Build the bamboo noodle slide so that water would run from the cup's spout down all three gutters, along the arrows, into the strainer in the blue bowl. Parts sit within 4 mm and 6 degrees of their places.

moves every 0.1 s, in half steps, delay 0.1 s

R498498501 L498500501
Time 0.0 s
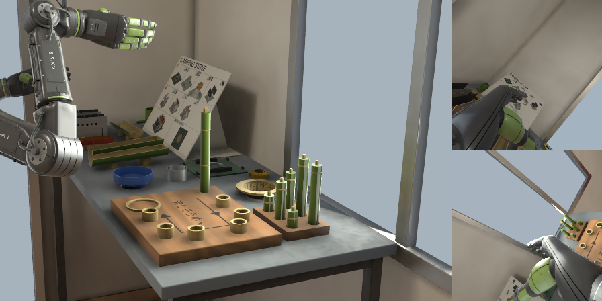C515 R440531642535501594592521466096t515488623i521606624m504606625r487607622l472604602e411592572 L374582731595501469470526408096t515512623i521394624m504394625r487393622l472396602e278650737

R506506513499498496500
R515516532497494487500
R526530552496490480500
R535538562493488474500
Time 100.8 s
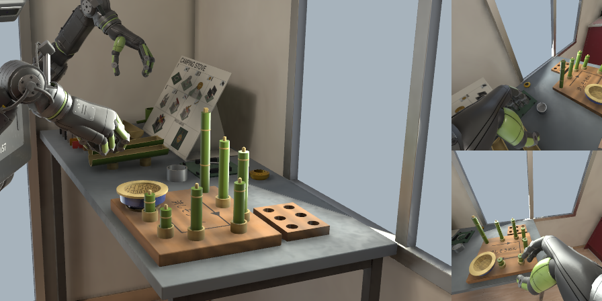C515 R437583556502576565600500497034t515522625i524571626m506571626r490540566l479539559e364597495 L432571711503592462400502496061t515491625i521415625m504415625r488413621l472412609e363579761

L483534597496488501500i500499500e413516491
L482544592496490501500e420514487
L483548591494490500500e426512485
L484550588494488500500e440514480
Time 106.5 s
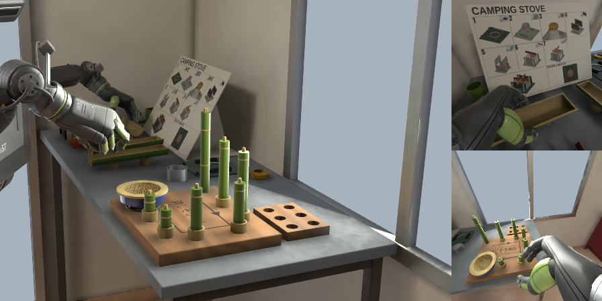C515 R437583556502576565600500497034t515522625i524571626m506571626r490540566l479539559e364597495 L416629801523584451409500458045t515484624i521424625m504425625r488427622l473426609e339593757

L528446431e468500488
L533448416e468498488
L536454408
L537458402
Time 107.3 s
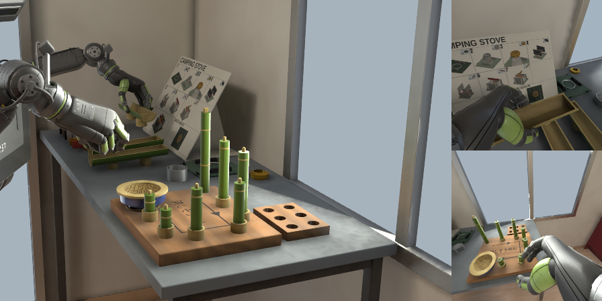C515 R437583556502576565600500497034t515522625i524571626m506571626r490540566l479539559e363597495 L430609765522584451409500458045t515484624i521424625m504425625r488427622l472425609e329588754

L537458405e518488508
L540458405e530488514
L538458406e536488514
L537458405
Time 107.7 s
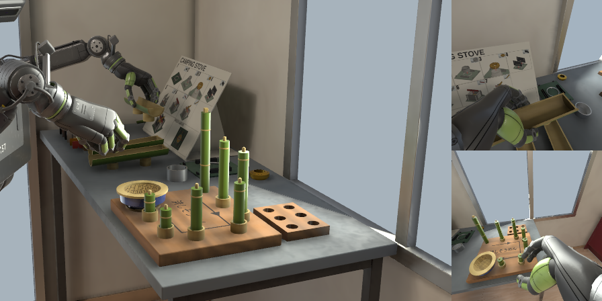C515 R437583556502576565600500497034t515522625i524571626m506571626r490540566l479539559e364597495 L438600744522584451409500458045t515484624i521424625m504425625r488427622l472425609e332584755

L538458406
L538458406
L537458405
L535462403
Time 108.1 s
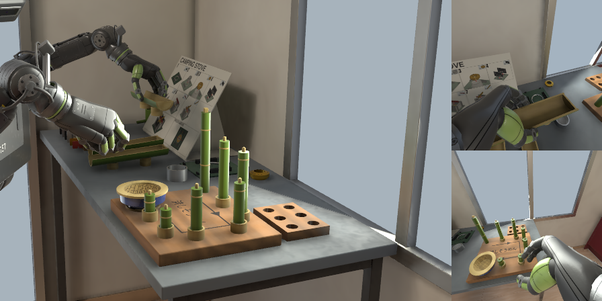C515 R437583556502576565600500497034t515522625i524571626m506571626r490540566l479539559e363597495 L446590723523584451409500458045t515484624i521424625m504425625r488427622l472425609e345581759

L533470403
L529478399
L523486395
L518496392
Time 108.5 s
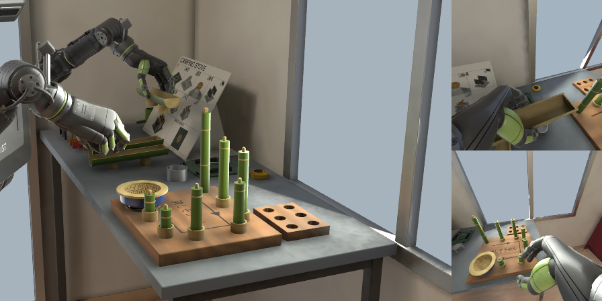C515 R437583556502576565600500497034t515522625i524571626m506571626r490540566l479539559e363597495 L453585701522584450409500458045t515484624i521424625m504425625r488427622l472425609e366580761

L512506392e610496474
L511514393e607492465
L508516396e607490455
L506516394e611490441
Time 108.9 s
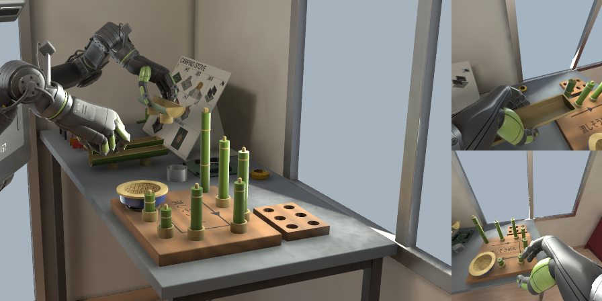C515 R438583556502576565600500497034t515522625i524571626m506571626r490540566l479539559e364597495 L456587677522584450409499458045t515484624i521424625m504425625r488427622l472425609e391579756

L508516393e610492431
L508516393e604490421
L506518394
L506518394
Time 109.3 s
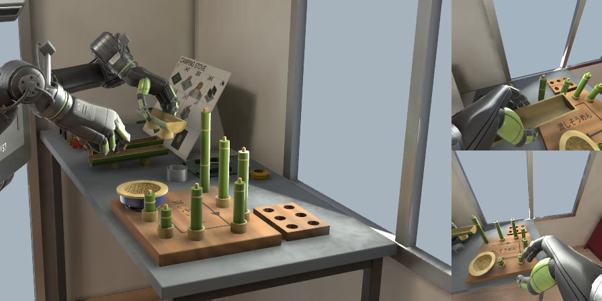C515 R438583556502576565600500497034t515522625i524571626m506571626r490540566l479539559e363597495 L458591653522584450409499458045t515484624i521424625m504425625r488427622l472425609e414577741

L506516394
L506516394
L505516395e553490396
L506516397e541488398
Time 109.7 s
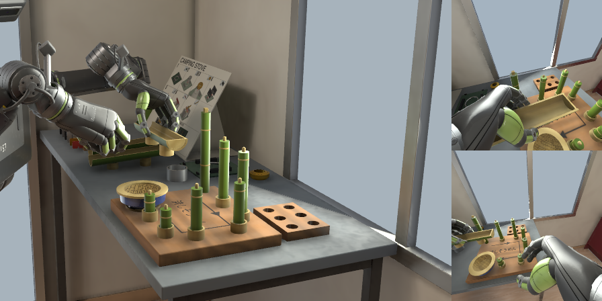C515 R438583556502576565600500497034t515522625i524571626m506571626r490540566l479539559e363597495 L459595629522584450409498458045t515484624i521424625m504425625r488427622l472425609e432576719

L506514397
L506514397499500498500
L504514401
L504514407
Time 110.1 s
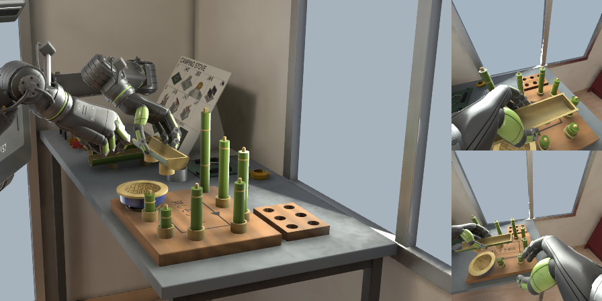C515 R438583556502576565600500497034t515522625i524571626m506571626r490540566l479539559e364597495 L461599606522584450409498458045t515484624i521424625m504425625r488427622l472425609e440575695

L504514419e503498421
L503512436
L502510456
L501510470
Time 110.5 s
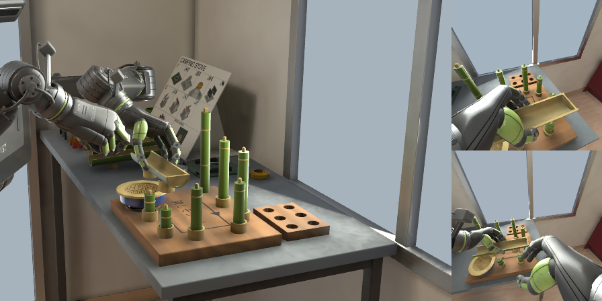C515 R438583555502576565600500497034t515522625i524571626m506571626r490540566l479539559e364597495 L462602589522584450409498458045t515484624i521424625m504425625r488427622l472425609e441575678

L500506484
L499504493
hold
hold
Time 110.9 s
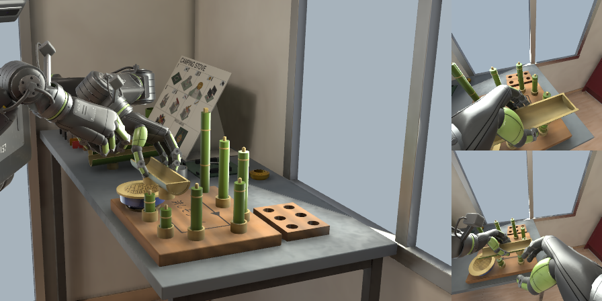C515 R438583556502576565600500497034t515522625i524571626m506571626r490540566l479539559e364597495 L463604585522584449409498458045t515484624i521424625m504425625r488427622l472425609e441576673

L498498501
hold
hold
Lt499488498r500502499
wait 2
L497498503
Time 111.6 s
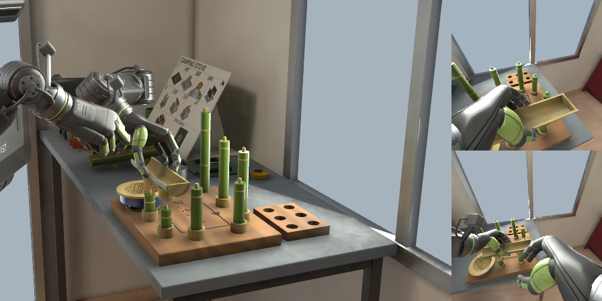C515 R438583556502576565600500497034t515522625i524571626m506571626r490540566l479539559e364597495 L463604585522583449409498458045t514484624i521424625m504425625r488427621l472425609e441576673

L494496505
L495496507
hold
hold
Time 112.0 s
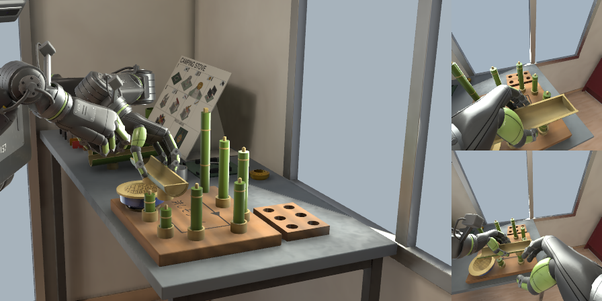C515 R438583556502576565600500497034t515522625i524571626m506571626r490540566l479539559e364597495 L462604585522583449409498458045t514484624i521424625m504425625r488427621l472425609e441576673

L497500503
L495504504496498498500t501488499m500504499r500501500
L497510505493498498500
L498514504493498498500
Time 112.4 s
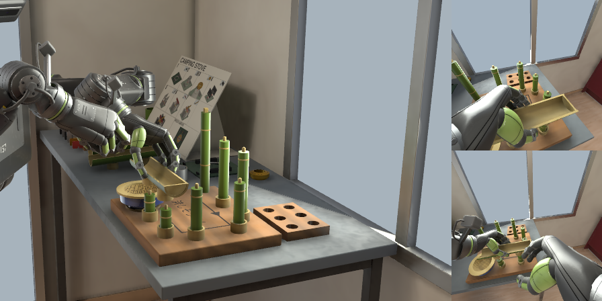C515 R438583556502576565600500497034t515522625i524571626m506571626r490540566l479539559e364597495 L462605586523582448409498458045t514484624i521424625m504425625r488427621l472425609e441577674

L500514503
L498512501
L497510503
L497510503
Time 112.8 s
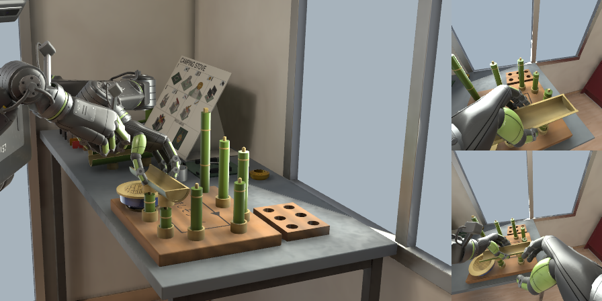C515 R438583556502576565600500497034t515522625i524571626m506571626r490540566l479539559e364597495 L462609586524581446410498457045t514484624i521424625m504425625r487427621l472425609e441580675

L498508501
L498506501
hold
hold
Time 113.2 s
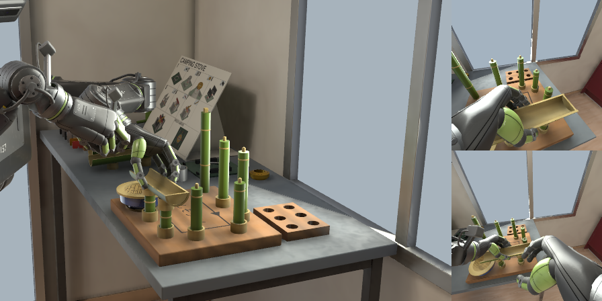C515 R438583556502576565600500497034t515522625i524571626m506571626r490540566l479539559e364597495 L462611586524581446410498457045t514484624i521424625m504425625r487427621l472425609e441581675

hold
L498498501t501494500i500503500m500502500
Lt500501500i500500501m500501500r500499500
Lt500502500i500498500m500498500r500498500l500498500
L497498503t500504500i500496500m500496500r500495500l500495500
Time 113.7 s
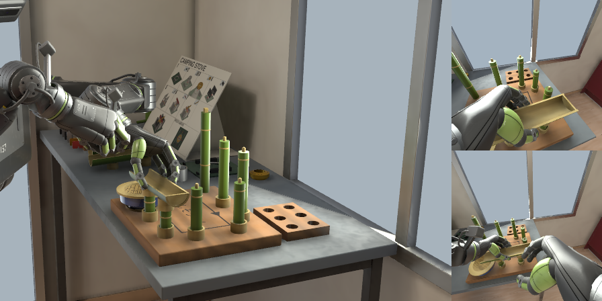C515 R438583556502576565600500497034t515522625i524571626m506571626r490540566l479539559e364597495 L462611586524581446410498457047t515486625i521423626m504425625r487427621l472425609e441582675

Lt500509500i500489500m500488500r500487500l500487500
Lt500511500i500488500m500487500r500485500l501487500
Lt500508500i500492500
Lt500503500l501496499
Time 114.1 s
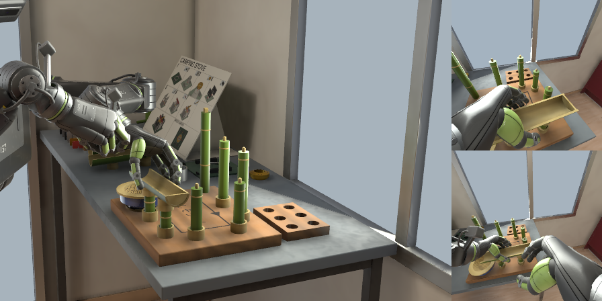C515 R438583556502576565600500497034t515522625i524571626m506571626r490540566l479539559e364597495 L462611586524581446410498457068t514495625i521412626m504413625r487413621l472411609e441582675

hold
Ll499497499
hold
hold
L498488504e500488500
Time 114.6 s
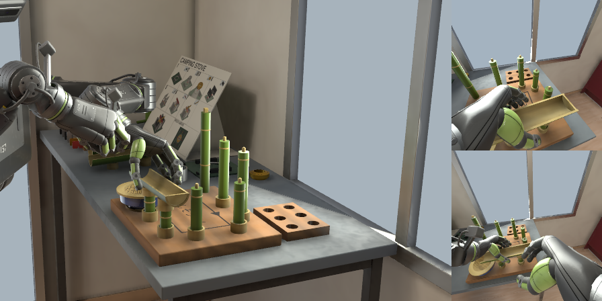C515 R438583556502576565600500497034t515522625i524571626m506571626r490540566l479539559e364597495 L462611586524581446410498457071t514496625i521410626m504411625r487410621l472409609e441582675

L498468507e499476498
L494454524503504500500e500472518
L488452547504510502500e500472543
L485460571508518503500
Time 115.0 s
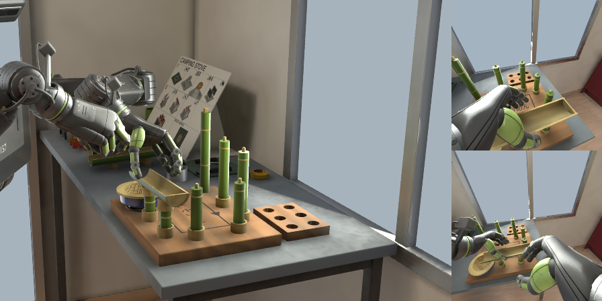C515 R438583555502576565600500497034t515522625i524571626m506571626r490540566l479539559e364597495 L461604589522582447409498459071t514496625i521410626m504411625r487410621l472409609e441578677

L482478587512526505500
L479494595515530505500
L479502595517532504500
L480504594518534503500
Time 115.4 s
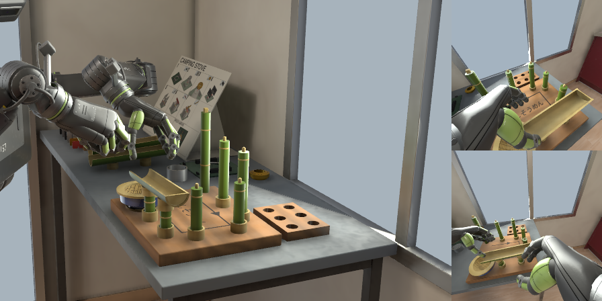C515 R438583556502576565600500497034t515522625i524571626m506571626r490540566l479539559e364597495 L457600608510587452403498477071t514496625i521410626m504411625r487410621l472409609e440575696

L479504592518534503500e463498601
L478502593517532501500
L478502593517532501500
L478504591517532501500
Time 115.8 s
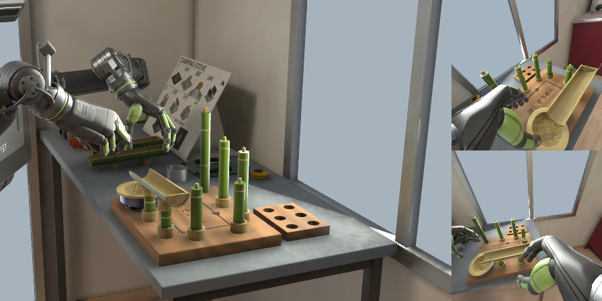C515 R438583556502576565600500497034t515522625i524571626m506571626r490540566l479539559e363597495 L452602629498593463400499502071t514496625i521410626m504411625r487410621l472409609e432576719

L479504592517532498500
L478504593516534497500
L478504593516534497500
L478504593516534494500
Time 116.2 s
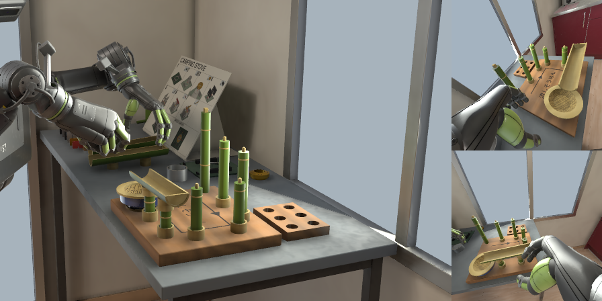C515 R438583556502576565600500497034t515522625i524571626m506571626r490540566l479539559e363597495 L447603650492597476404499527071t514496625i521410626m504411625r487410621l472409609e417579738

L478504593516534494500
L476506592516532494500
L476506592515532493500
L476504592513534491500
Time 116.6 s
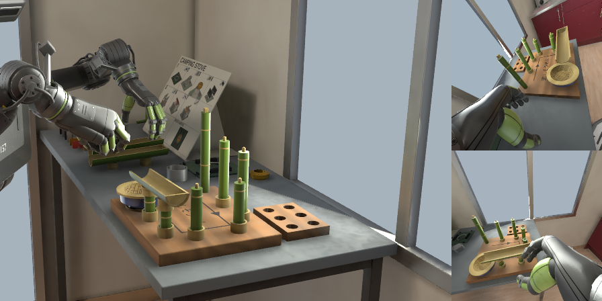C515 R438583556502576565600500497034t515522625i524571626m506571626r490540566l479539559e363597495 L442605670493599490413499549071t514496625i521410626m504411625r487410621l472409609e398581753

L476504592512534490500
L478504593514534488500
L478506593514534488500
L476506592511534488500
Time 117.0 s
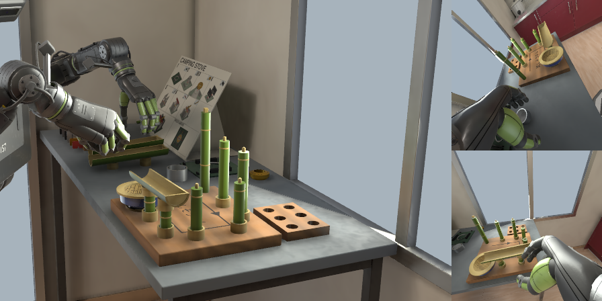C515 R437583556502576565600500497034t515522625i524571626m506571626r490540566l479539559e363597495 L437606691501600501428500569071t514496625i521410626m504411625r487410621l472409609e374581760

L478506593509534487500e406498502
L477512589509532487500e419506496
L478518582509530487500
L484526567509524489500
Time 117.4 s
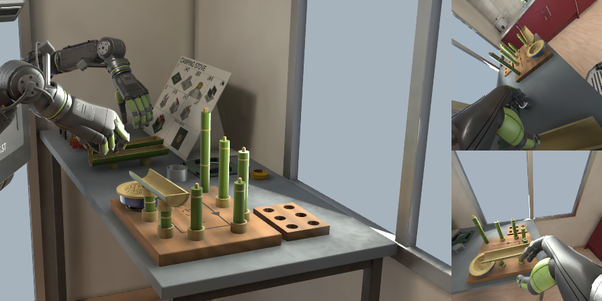C515 R437583556502576565600500497034t515522625i524571626m506571626r490540566l479539559e363597495 L432608711512599506447501585071t514496625i521410626m504411625r487410621l472409609e353580760

L489534549506520492500
L494534529503514495500
L498530513503510497500
L501520504
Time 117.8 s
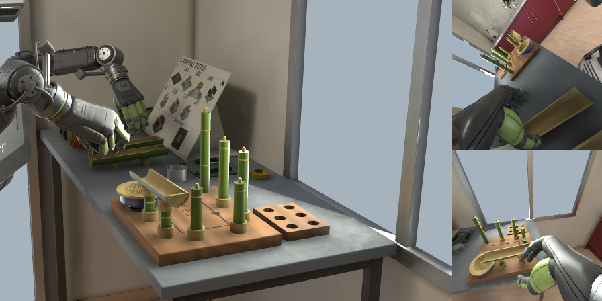C515 R437583556502576565600500497034t515522625i524571626m506571626r490540566l479539559e363597495 L429615721519598508458501591071t514496625i521410626m504411625r487410621l472409609e343580759

L503508500502502499500
L502502499
hold
hold
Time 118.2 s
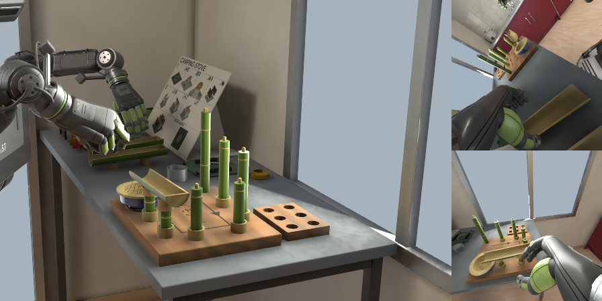C515 R437583556502576565600500497034t515522625i524571626m506571626r490540566l479539559e363597495 L429617721520598509460500592071t514496625i521410626m504411625r487410621l472409609e343580759

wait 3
L503500497
L505500496
hold
hold
L497520500
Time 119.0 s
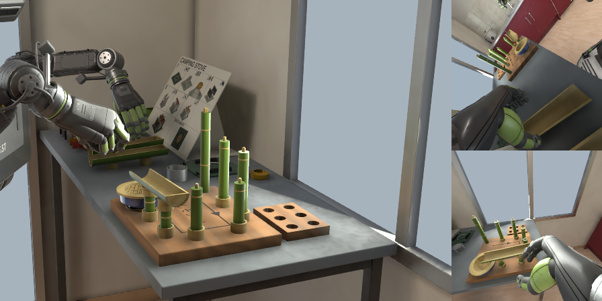C515 R437583556502576565600500497034t515522625i524571626m506571626r490540566l479539559e363597495 L430617721520598509460500592071t514496625i521410626m504411625r487410621l472409609e343580759

L495542497498498501500
L495552497
L497552500
L500542500
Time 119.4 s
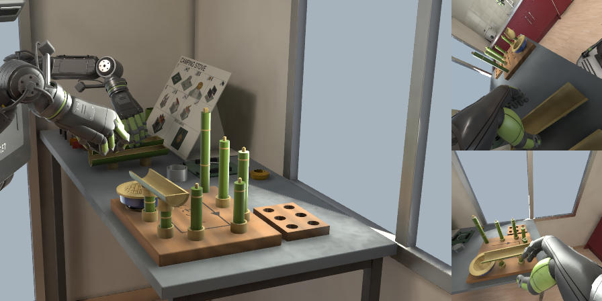C515 R437583556502576565600500497034t515522625i524571626m506571626r490540566l479539559e363597495 L429625720519598508459500591071t514496625i521410626m504411625r487410621l472409609e341580758

L500530500
L502514499
hold
hold
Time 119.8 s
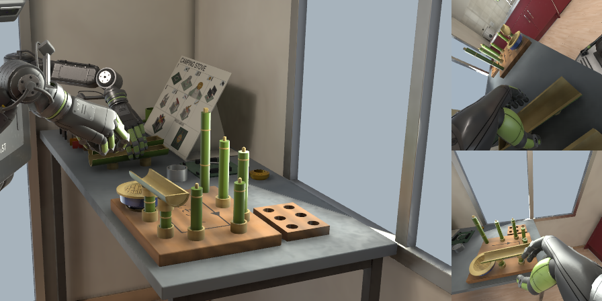C515 R437583556502576565600500497034t515522625i524571626m506571626r490540566l479539559e363597495 L429632721519598508459500591071t514496625i521410626m504411625r487410621l472409609e341579758

hold
Lt501490500i500510500m500512500r500512500l500512500
Lr500513500
Lt500491500i500510500m500512500r500512500l500511500
Lt500491500i500510500
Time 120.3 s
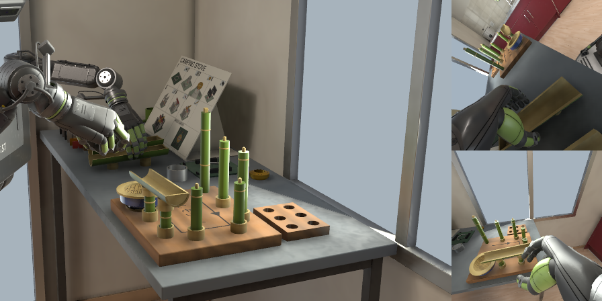C515 R437583556502576565600500497034t515522625i524571626m506571626r490540566l479539559e363597495 L429632720519598508459500591056t515490625i521418626m504419625r487419621l473420610e341579758

Lt500491500i500506500m500502500r500505500l500503500
Lt500502500i500501500r500505500l500504500
Lt500498499i500502499m500503499
Lt500493499i500504499m500504499r500501500
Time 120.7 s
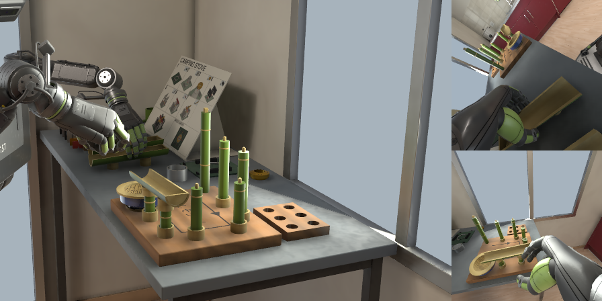C515 R437583556502576565600500497034t515522625i524571626m506571626r490540566l479539559e363597495 L429632720519598508459500591048t515486625i521424626m504423626r487425622l472424609e341579758

Lt500488498i500505499
hold
Lt500487498i500507499m500505499l500503500
Li500508499m500506499
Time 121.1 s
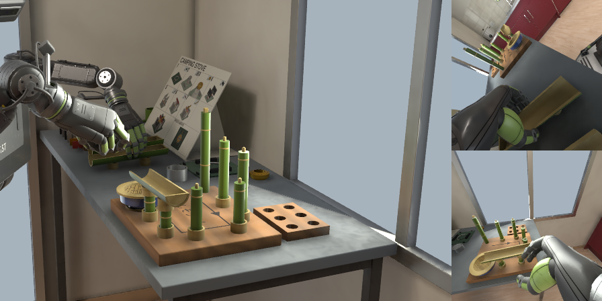C515 R437583556502576565600500497034t515522625i524571626m506571626r490540566l479539559e363597495 L429632720519598508459500591047t516486624i521424625m504424625r487426622l472426609e341579758

hold
hold
L500480500e497508500
L502458499
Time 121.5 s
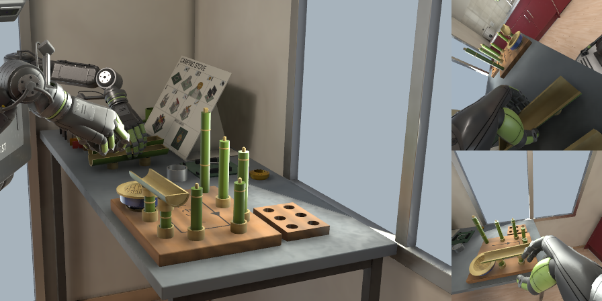C515 R437583556502576565600500497034t515522625i524571626m506571626r490540566l479539559e363597495 L429632720519598508459500591046t516486624i521425625m504424625r487426622l472429609e341579758

L503436500
L503416497
L502404487
L502404472
